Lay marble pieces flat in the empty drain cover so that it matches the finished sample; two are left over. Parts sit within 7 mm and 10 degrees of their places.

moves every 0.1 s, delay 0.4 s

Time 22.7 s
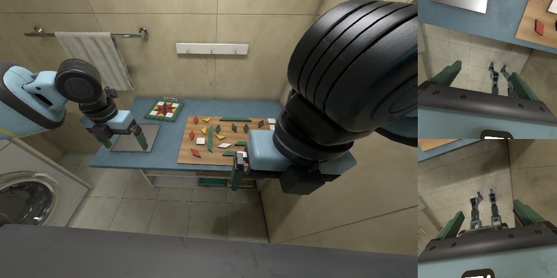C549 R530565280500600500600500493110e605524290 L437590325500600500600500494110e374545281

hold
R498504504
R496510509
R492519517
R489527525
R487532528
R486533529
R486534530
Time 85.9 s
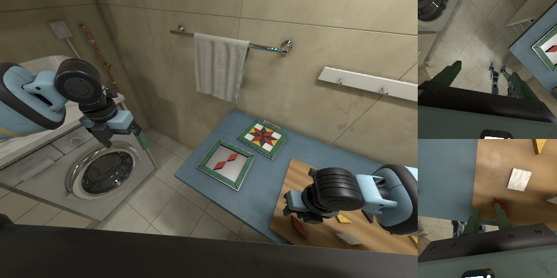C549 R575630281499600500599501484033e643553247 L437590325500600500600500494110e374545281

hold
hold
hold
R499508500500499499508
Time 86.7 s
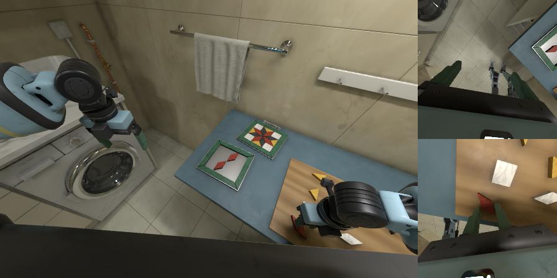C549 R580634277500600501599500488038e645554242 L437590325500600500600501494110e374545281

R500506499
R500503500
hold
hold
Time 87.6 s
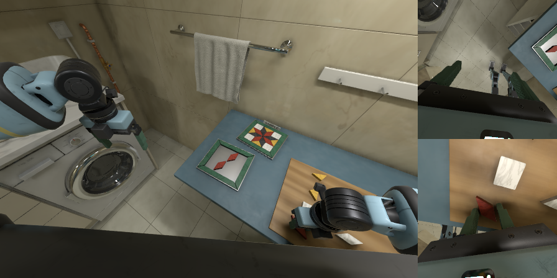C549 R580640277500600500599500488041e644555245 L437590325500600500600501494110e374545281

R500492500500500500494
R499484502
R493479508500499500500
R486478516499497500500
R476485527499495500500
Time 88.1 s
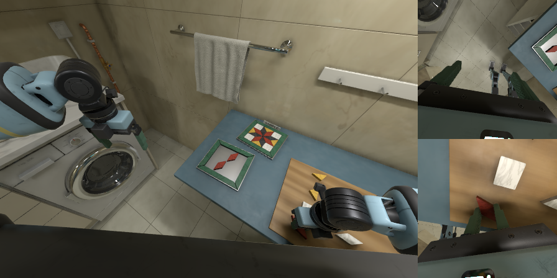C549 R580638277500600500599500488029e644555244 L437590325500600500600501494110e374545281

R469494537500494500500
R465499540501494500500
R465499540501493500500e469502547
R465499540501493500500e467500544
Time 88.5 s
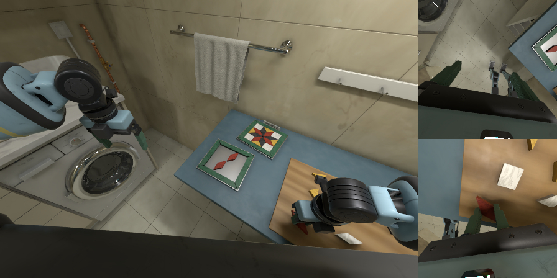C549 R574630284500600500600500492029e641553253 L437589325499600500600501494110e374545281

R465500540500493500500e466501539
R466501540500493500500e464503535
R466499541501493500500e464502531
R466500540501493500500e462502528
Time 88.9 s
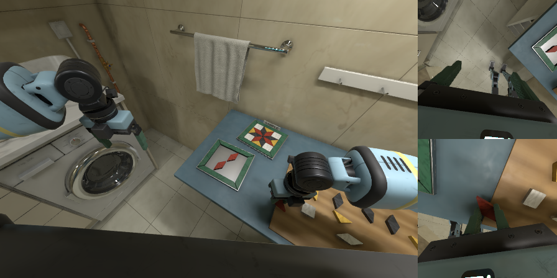C549 R558629301500600500600500502029e628555274 L437589325499600500600501494110e374545281

R466500539501493500500e461502525
R468504536501494501500e462505521
R472509532501495500500e465507517
R480510524501496500500
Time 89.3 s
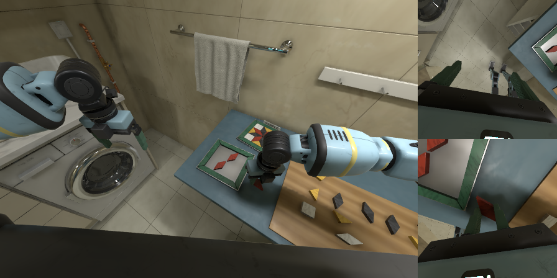C549 R545630317500600500599500512029e611556288 L437589325499600500600501494110e374545281

R488509515500497500500
R495505507
hold
hold
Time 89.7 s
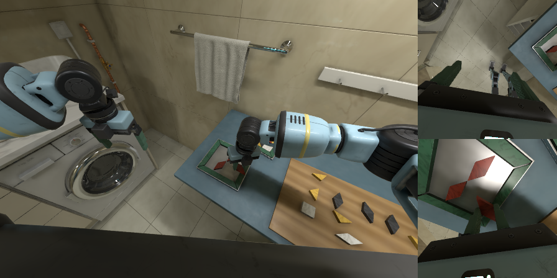C549 R531633333500600500598500521029e596558296 L437590325499600500600501494110e374545281

hold
hold
R499504500
R499508500499500501500
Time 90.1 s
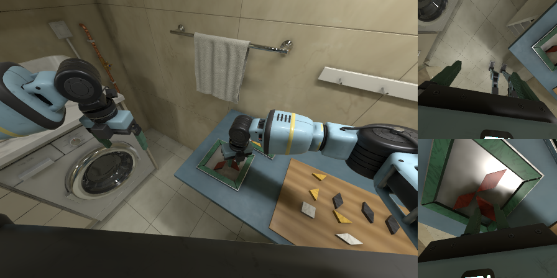C549 R529634335500600500598500522029e594559297 L437589325500600500600501494110e374545281

R500509500
R501507500
R500508500
R500509500
R500507500
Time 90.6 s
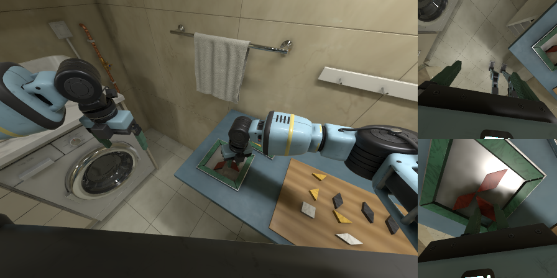C549 R529636335499600500597501522029e593561296 L437590325500600500600500494110e374545281

R500504500
R500502500
hold
hold
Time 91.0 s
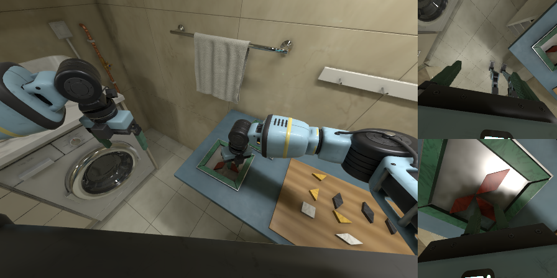C549 R529640335499600500598501522029e593563296 L437590325500600500600501494110e374545281

R500500500500500500510
R500500500500500500504
R500499500
R500493500
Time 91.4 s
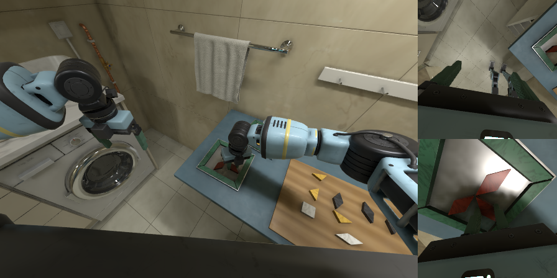C549 R529640335499600500598501522029e593563296 L437589325500600500600501494110e374545281

R501486499
R508480495
R516478488500499500500e522484494
R527483480e532485488
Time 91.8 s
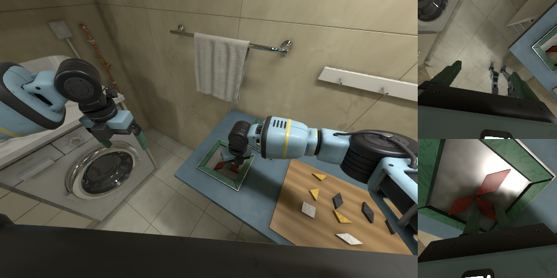C549 R529638335499600500598501522033e593562296 L437590325500600500600500494110e374545281

R536491473500499500500e540490481
R540497470
R540499470500498500500
R539500470
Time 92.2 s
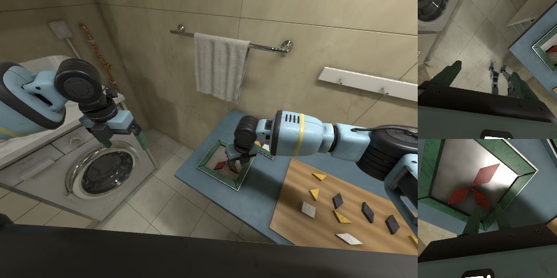C549 R538631328499600500597501523033e602557293 L437590325500600500600500494110e374545281

R539500469499498500500
R539500469
R539500469499499499500e532492464
R539500469499498499500e529492462
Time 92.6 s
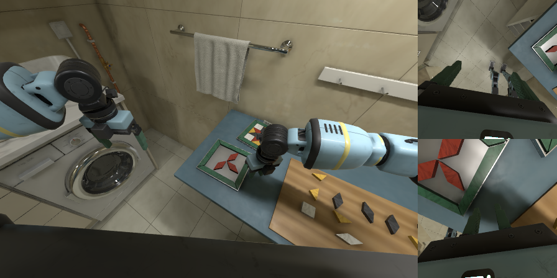C549 R554630317499600501597501525033e620555281 L437590325500600500600500494110e374545281

R538500470e528495457
R538501468500499500500e526495453
R539500469500498500500e522494451
R539500468e519494448
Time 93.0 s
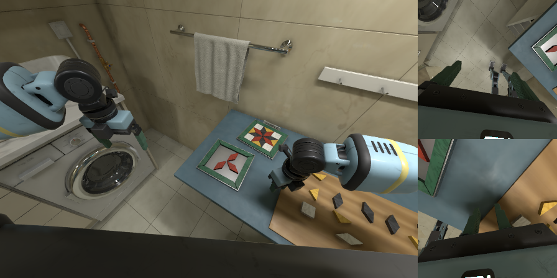C549 R571630303500600500596500528033e635552264 L437590325500600500600500494110e374545281

R538500468499499500500e515494446
R537500468499499500500
R538500469500498500500
R538501468
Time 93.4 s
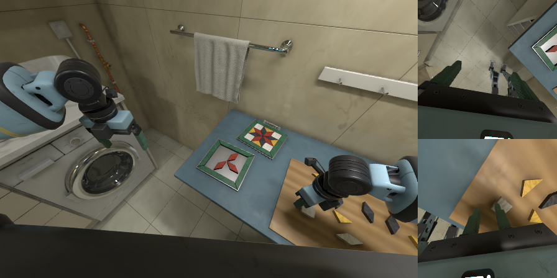C549 R588630289499600500595500530033e645550242 L437589325500600500600500494110e374545281

R538500468500499499500
R538499467500498499500e494493444
R537500468
R537500468500499500500
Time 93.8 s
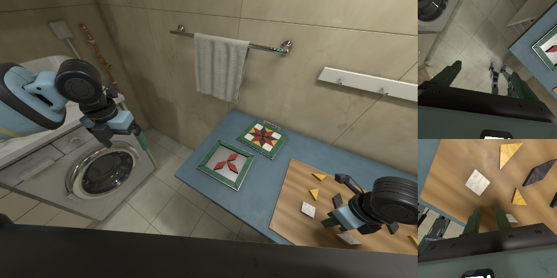C549 R605630275499600500595501532033e648547217 L437590325500600500600500494110e374545281

R537500467499499500500
R537500467499498500500e484491460
R537500467e483492464
R537500467500499500500e483491469
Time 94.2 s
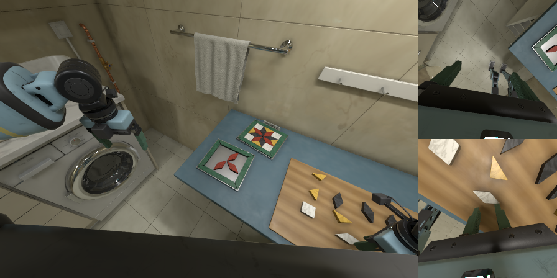C549 R624630259500600501594500534033e644542194 L437589325500600500600500494110e374545281

R538500466500498499500e484490474
R537500467e485493477
R536500467500499500500e486495480
R533502469500499500500e489496486
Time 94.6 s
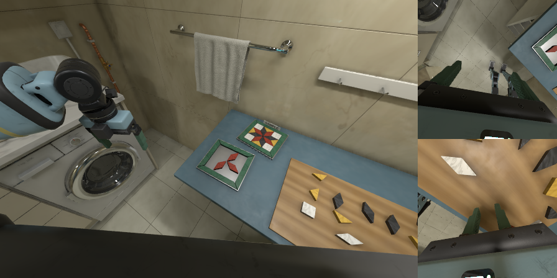C549 R638630246499600500593501536033e637538177 L437589325500600500600500494110e374545281

R529503472499498500500e492498490
R522505480
R514507488
R506505494
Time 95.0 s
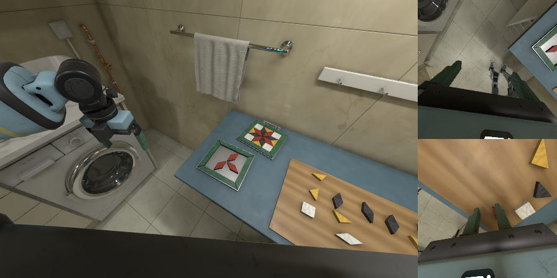C549 R655631230500600500592500539033e630536169 L437590325500600500600500494110e374545281

R502501498
hold
hold
hold
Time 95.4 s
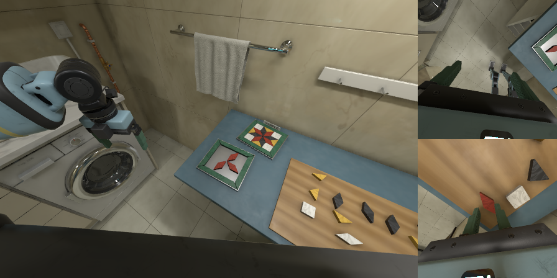C549 R660633225500600500592500540033e629536168 L437589325500600500600500494110e374545281

R501507501501500500508
R501514502
R501515502
R501512501
R500508500
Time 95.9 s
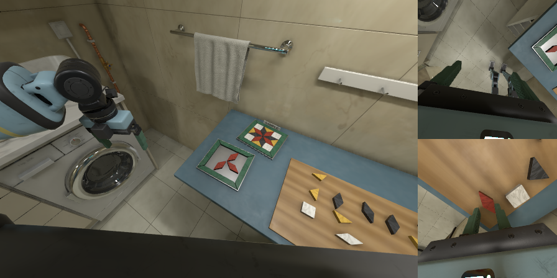C549 R661634225500600500592500539039e630536168 L437589325500600500600500494110e374545281

R500505500
R500502500500500499500
hold
hold
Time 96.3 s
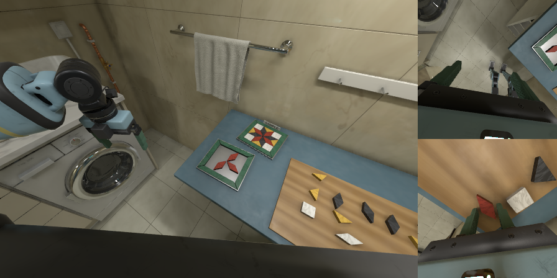C549 R661639226500600501592500539041e632538170 L437589325500600500600501494110e374545281

hold
hold
R500500500500500500484
hold
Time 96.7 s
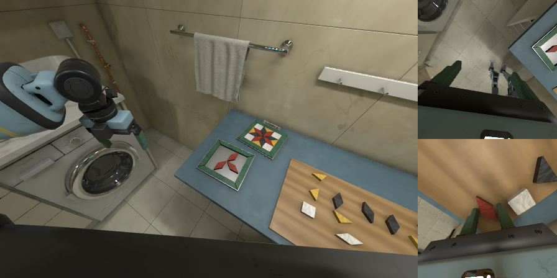C549 R661639226501600501592499539041e632538170 L437589325500600500600501494110e374545281

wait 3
R500500500500500500494
R500496500
R500489500e495499493
R496482503
R489477510
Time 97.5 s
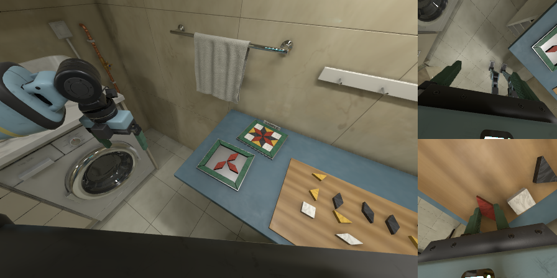C549 R661639226501600501592499539029e632538170 L437589325500600500600501494110e374545281

R479481519500501500500
R468490528e506500508
R462497534500501501500e511505514
R461500535500502501500e514507520
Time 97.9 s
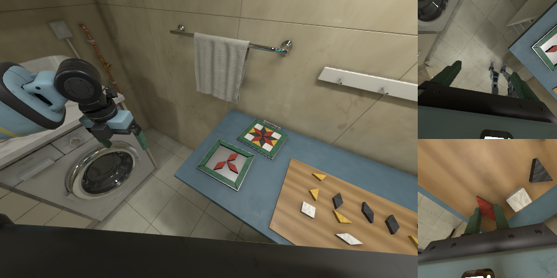C549 R659632228501600501592499539029e630536168 L437589325499600500600501494110e374545281

R461500535e516508524
R461500535500501500500e517510527
R461500534500502500500
R461500534
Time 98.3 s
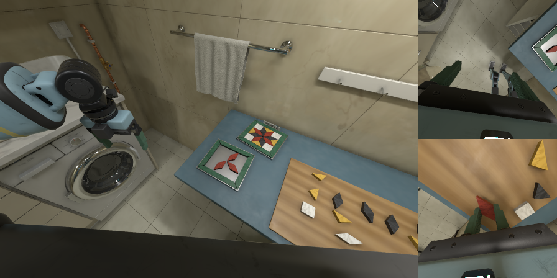C549 R643630241500600500593500537029e634537174 L437590325499600500600501494110e374545281

R461500535501501500500
R461500535500502500500
R461500534500502501500
R461500534
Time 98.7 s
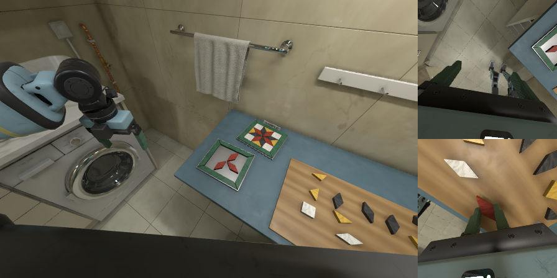C549 R628630254500600500593499535029e642541188 L437589325499600500600501494110e374545281

R461500534500501500500
R461500535500502500500
R461500535
R461500534500501500500e490505561
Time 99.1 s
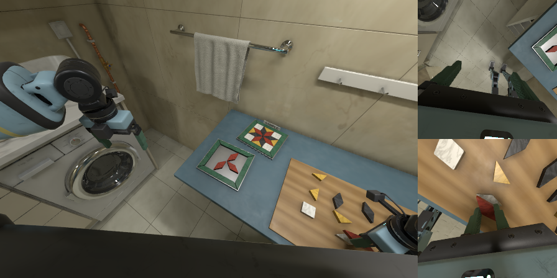C549 R611630270500600500594500533029e648545211 L437589325499600500600501494110e374545281

R461500534501502500500
R462499535
R461500534500501501500
R461500534500501501500
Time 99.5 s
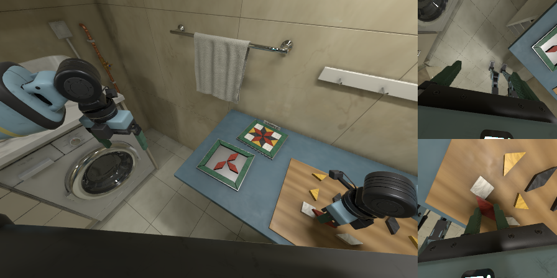C549 R594630285500600500595500532029e646550238 L437589325499600500600501494110e374545281

R461500534500501500500
R461500535500502500500e468502545
R461500535
R461499534501501500500
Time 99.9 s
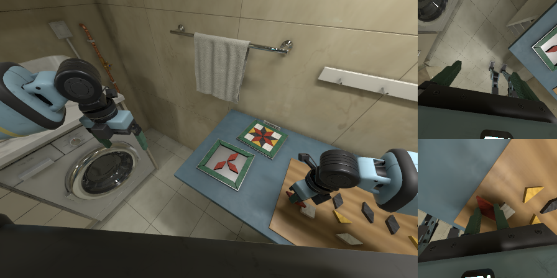C549 R576630300500600500596500529029e636552262 L437589325499600500600501494110e374545281

R461500534501501500500
R461500534501502501500
R461500534e459502528
R461500534500501500500
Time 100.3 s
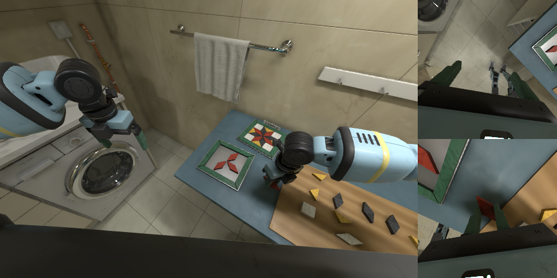C549 R559630315500600500596500527029e621554280 L437589325499600500600501494110e374545281

R461499535500501500500
R461500534501502500500
R463502533
R466507530501501500500
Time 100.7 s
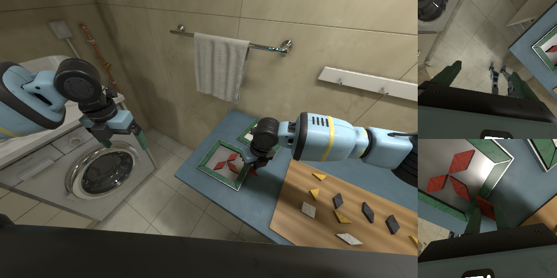C549 R540630333500600500597501525029e603555293 L437589325499600500600501494110e374545281

R472509525
R482509517
R491506510
hold
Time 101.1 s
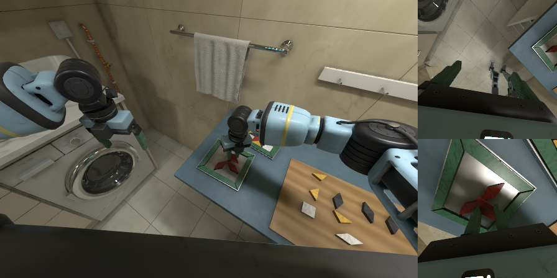C549 R523631347500600499597501522029e582559300 L437589325499600500600501494110e374545281

hold
R500500500
hold
hold
